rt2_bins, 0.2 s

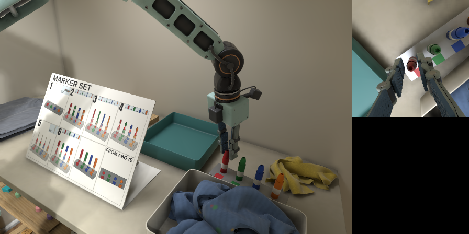R 570 -373 121, 22 -11 -97, -49 -87 -1, 25. Base. Camera -10 -490 494, 80 41 -44, 49 -87 6

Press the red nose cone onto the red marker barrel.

0 128 128 129 128 128 128 203 128 128 128
